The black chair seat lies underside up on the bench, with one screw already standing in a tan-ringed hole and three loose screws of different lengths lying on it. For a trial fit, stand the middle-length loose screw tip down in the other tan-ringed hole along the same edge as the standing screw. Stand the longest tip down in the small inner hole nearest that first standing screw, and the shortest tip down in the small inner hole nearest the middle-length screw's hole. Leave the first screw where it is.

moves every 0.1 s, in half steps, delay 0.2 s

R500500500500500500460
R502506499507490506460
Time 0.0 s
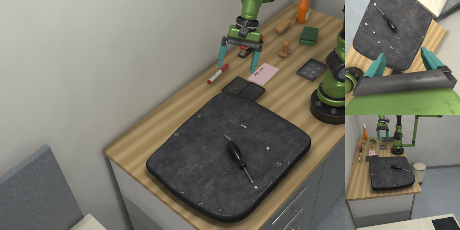C546 R524738524472590467404475514094e618688547

R505514496518472512460
R509526491533450520500
R513536490544430526460
R514542492553418527460
R514544492557416525470
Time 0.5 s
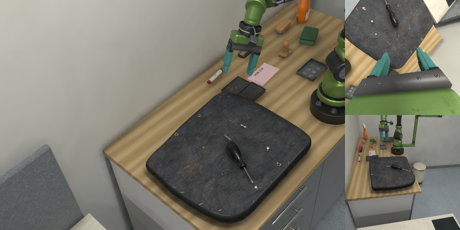C546 R526742522469592475408464483065e620688547

R513542494559416520500
R513542494561414515500
R512542497561416510500
R510540498562416507500
R509538496564416502500
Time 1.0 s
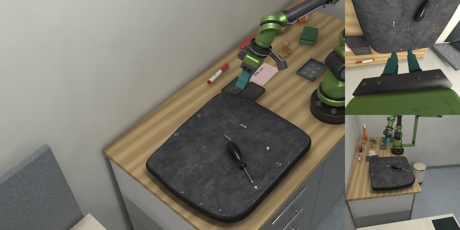C546 R529754521462592499461483410028e623688547

R507538497566418497500
R507538497567420492500
R505534496568422490500
R505532496568424485500
R504532494570426480500
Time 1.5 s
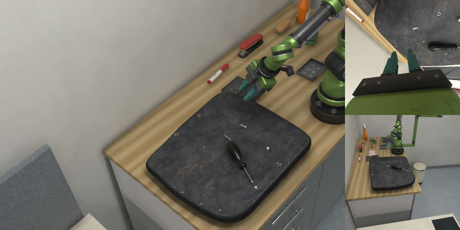C546 R531764520454586522536540416028e620688546

R503532492573426477500
R502532490573428472500
R501532488573432468500
R501532487574436465500
R501534487575438462500
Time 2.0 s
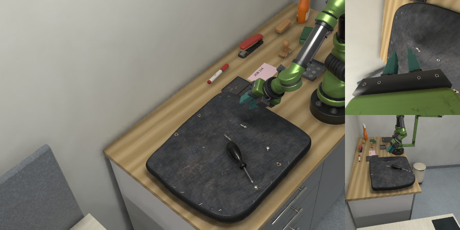C546 R532773518449575543581558495028e610688540

R502534484575440458500
R502540486564452463500
R501546488545466473500
R499546494526482484500
R499538498510494493500
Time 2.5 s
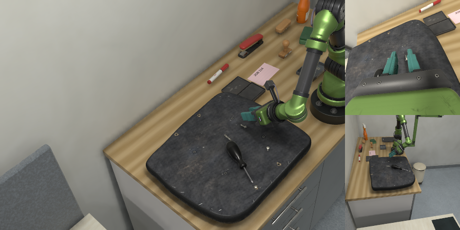C546 R532783514445559559577509563028e595694528

R500528500
R500516500
R500508500
Re493502505
hold
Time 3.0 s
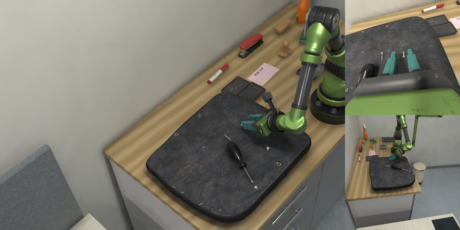C546 R532790513445557561574500567028e588698522

R501500502
hold
hold
R500502500
R495508504
R491516510
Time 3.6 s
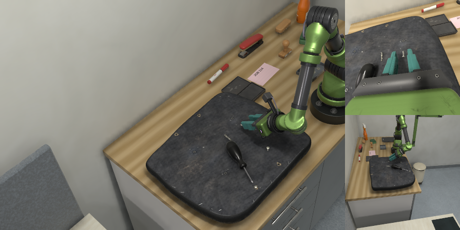C546 R532791514445557561574500567028e587698523

R490524513
R490528513500502500500
R495522509
R497512503
hold
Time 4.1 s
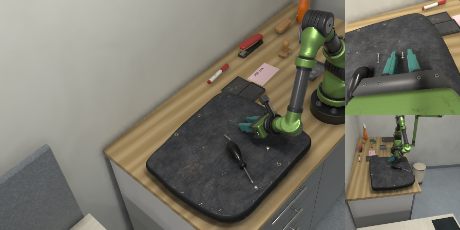C546 R530796516446557561575500566028e584700521

hold
R500500500500500500472
hold
hold
hold
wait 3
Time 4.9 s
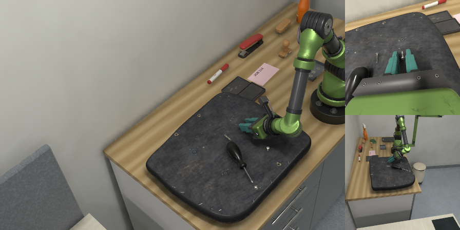C546 R530797516446557561575500566014e583701521

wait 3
R500488500496500495500
R499476498490500491500
R505460491478502486500
R511454480468504481500
R522464460454508479500
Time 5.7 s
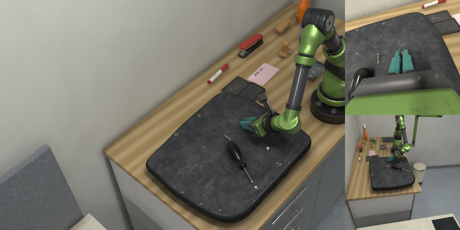C546 R530794516447561559575500566009e585699524

R531482442444512477500
R535492432439514477500
R536494429441516476500
R538496428442518473500
R536498429443520470500
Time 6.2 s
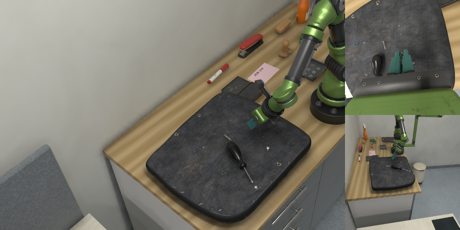C546 R536787505466589530581512557009e598691536

R537500431444520468500
R537502431445518465500
R537504431446518463500
R536510434449518464500
R527524453464514472500
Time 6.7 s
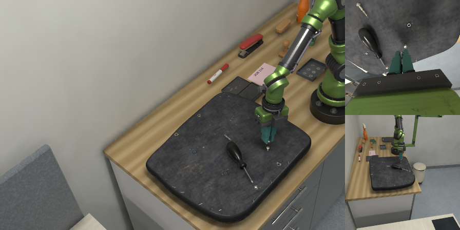C546 R546786486493598483593512535009e600690540

R516536473479508483500
R510536487490504491500
R505530496
R503518501
R501510502
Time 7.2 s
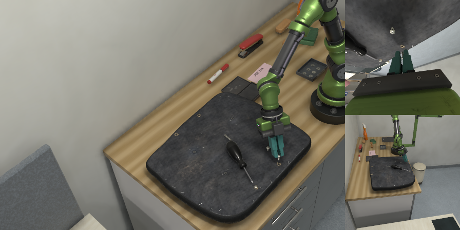C546 R552792475510589456597501523009e591693542

hold
R500502500
hold
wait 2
R500506500
R502510499
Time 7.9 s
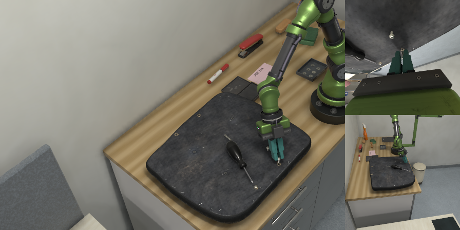C546 R552795475510589456597500523009e589693542

R502510499
R500508500
R498506501
R500506500
hold
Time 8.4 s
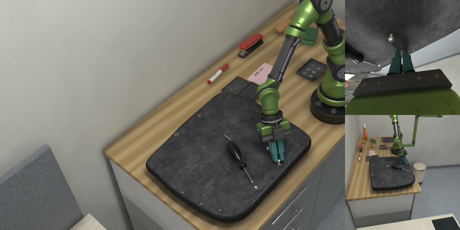C546 R552797475510589456597500523009e587694542

R500502500
hold
hold
R500502500500500500519
hold
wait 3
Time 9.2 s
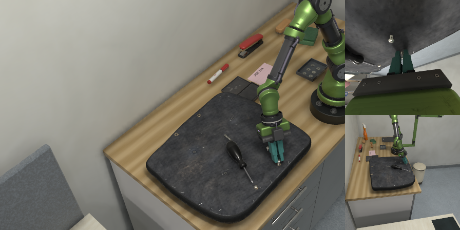C546 R552798475510589455597500523010e587694542

hold
hold
hold
hold
hold
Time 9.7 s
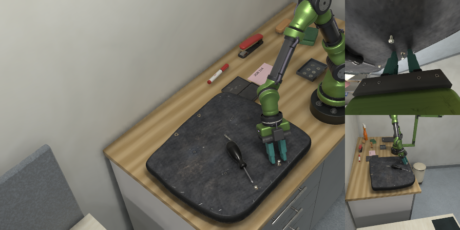C546 R552798475510589456597500523028e586695542

R500472500
R496446502500504496500
R481440517500530476500
R467448534501558453500
R459462545504574439500
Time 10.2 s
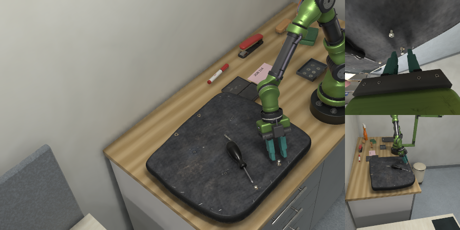C546 R552792475510589455598499521028e590693542

R457476545508578433500e464514518
R454484544511578432500
R453486543513576431500
R453488543517574429500
R451490542520572428500
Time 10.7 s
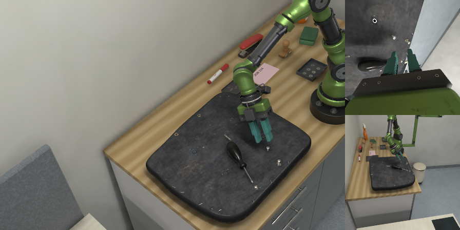C546 R541783486525582448577450459028e586695546

R449494542522568427500
R447498543526566425500
R446502541530564423500
R443504540531562423500
R443506540533560422500
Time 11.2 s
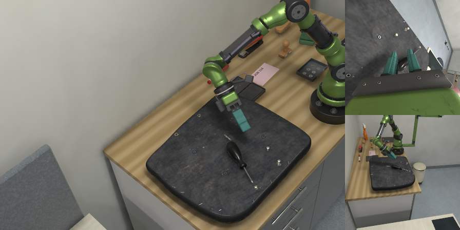C546 R528780497541570441493438422028e571704548

R445510540534554424500
R457524530528540440500
R470536520517526460500
R486536508509514481500
R495532504
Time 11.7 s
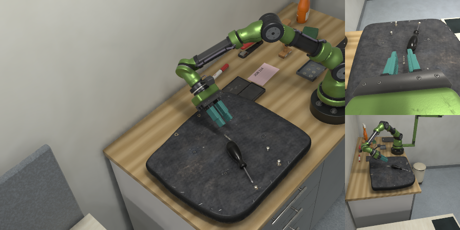C546 R513783508553556436428491432028e555721548

R500522500
R500512500
R500506500
R500502500500500500500
hold
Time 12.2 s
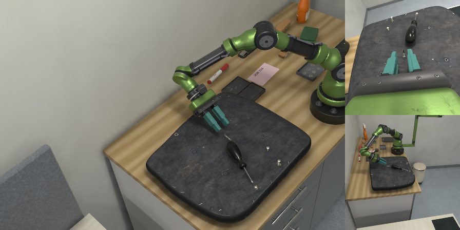C546 R511790509554554435423500436028e551726548

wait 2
R506508493
R510518487
R511524486
R509528490
R506522493
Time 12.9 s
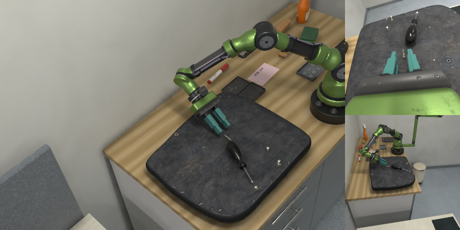C546 R512792508554554435423500436028e551726547

R503512497
hold
hold
R500500500500500500472
hold
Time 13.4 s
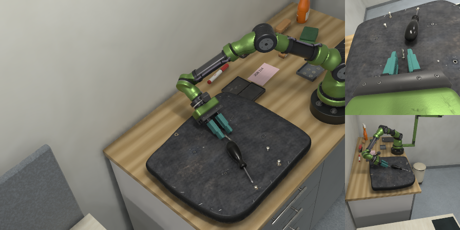C546 R514797506554554435423500436028e550727546

hold
hold
hold
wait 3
R500486500503500501500
R499470498507500506500
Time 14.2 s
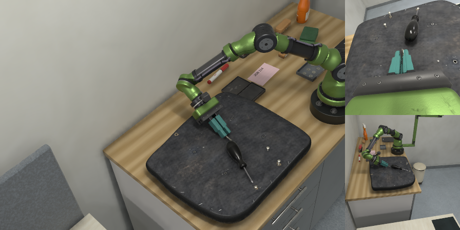C546 R514797506554554435423500436009e550727546

R500446496512500512500
R500428489519500518500
R498434470534500528500
R494450448549498537500
R492468433557498545500
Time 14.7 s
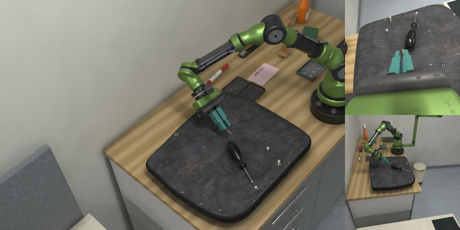C546 R514784504547567442423499436009e557718543

R491482430556498547500
R492490427556500547500
R492490427556500547500
R493492424556498547500
R493498424555498546500
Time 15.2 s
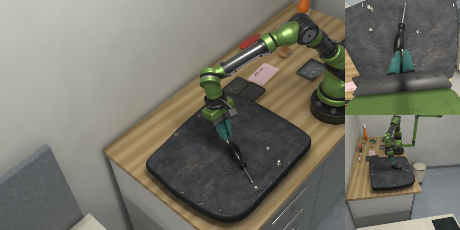C546 R512778486512598487424501435009e574705524

R494516426553500545500
R494534433547500543500
R497550458530500528500
R500556485511500510500
R500548500
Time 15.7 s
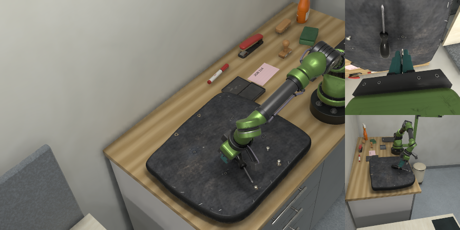C546 R510782467472590533424501435009e584714499

R500534500
R500520500
R501512502
hold
hold
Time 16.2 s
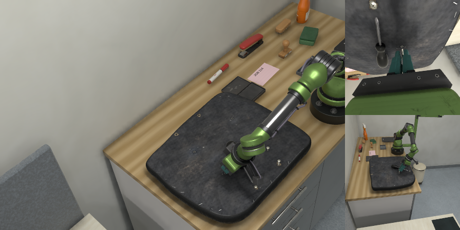C546 R510791467471589535424501435009e584719494

hold
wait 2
R499504498
R499510498
R500510500
R500508500
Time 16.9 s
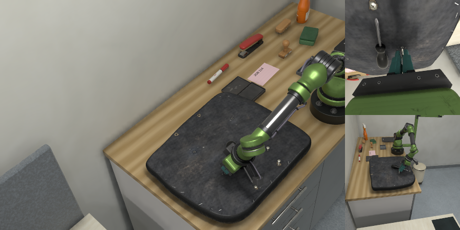C546 R510792467471589535424501435009e584719494

R500506500
R500506500
hold
R500504500
hold
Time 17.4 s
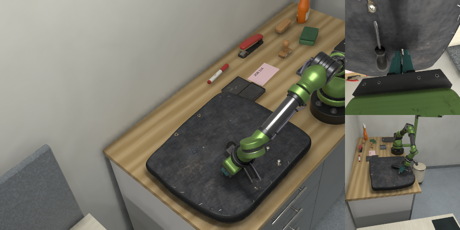C546 R510794467471589535424501435009e584720494

hold
hold
R500500500500500500519
hold
hold
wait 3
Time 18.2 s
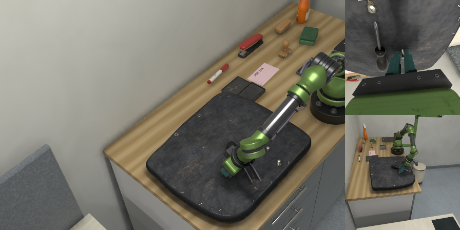C546 R510795467471589535424501435022e584720494

hold
hold
R500476500
R503452503497500497500
R527444516471506489500
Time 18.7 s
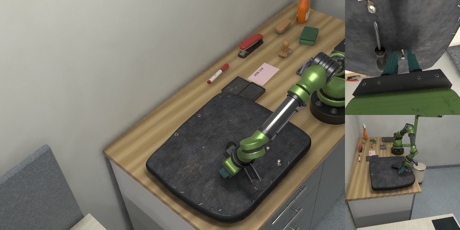C546 R510795467471589535424501435028e584720494

R556450532442512478500
R573466542425516468500
R580484548419520461500
R584492550417520456500
R582492551417518451500
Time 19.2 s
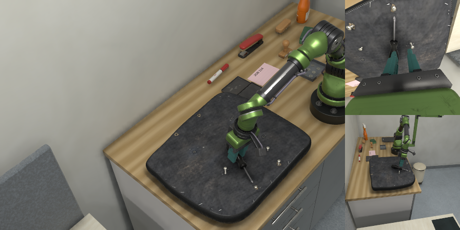C546 R520783473486599502419490442028e588702513

R580494552420516448500
R575496550425514450500
R556510537441512461500
R535528524462506473500
R518534512481502487500
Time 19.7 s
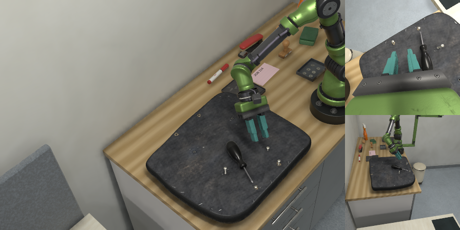C546 R541781486521573435407495464028e591693538

R506530504
R500520500
R500512500
hold
R500502500
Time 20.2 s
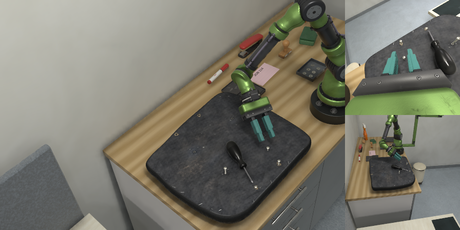C546 R546788490526557422405500468028e582697540

hold
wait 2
R502508495
R503518488
R506526484
R505530487
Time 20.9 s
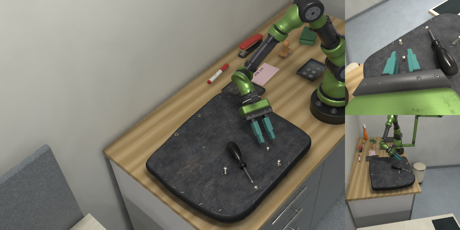C546 R546790489526557422405500468028e581697539

R503522492
R502512495
hold
hold
R500500500500500500472
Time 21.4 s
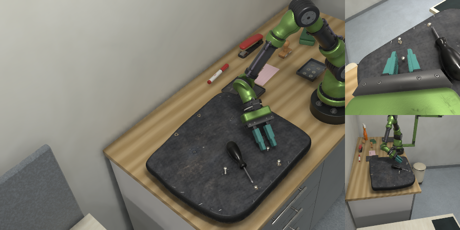C546 R547795486526557422405500468028e578700538

hold
hold
hold
hold
hold
hold
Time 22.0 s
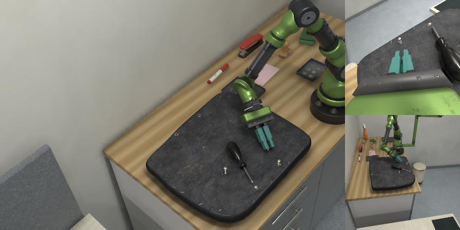C546 R547795486526557422405500468009e578700537

hold
R499484503
R498472510
R495470539
R495478568
R496490570497500499500
R499502551
R499514527
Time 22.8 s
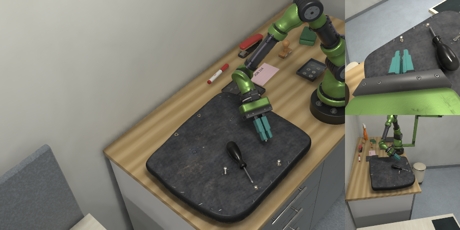C546 R546790494526557422405499468009e581697541

R500518509
R500516500
R500508500
R500504500
hold
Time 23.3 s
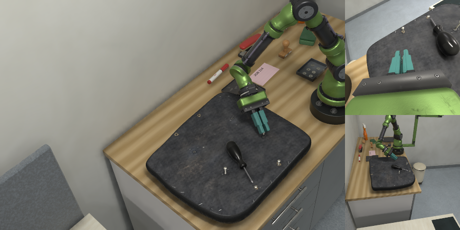C546 R546792501526556422405500468009e579699543

hold
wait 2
R500506500
R500510500
R500510500
R500508500
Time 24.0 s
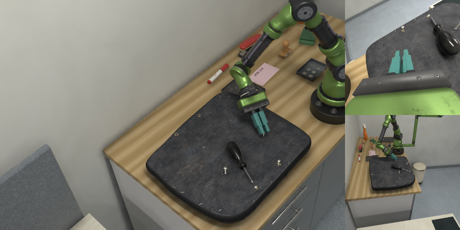C546 R546793501526557422405500468009e578699543

R500506500
R500506500
hold
R500504500
hold
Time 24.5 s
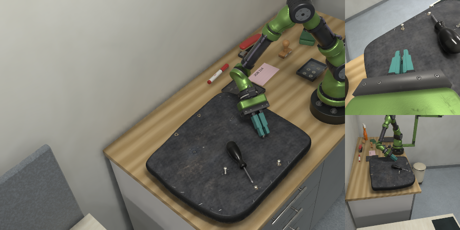C546 R546796501526557422405500468009e576700543

hold
hold
R500500500500500500519
hold
hold
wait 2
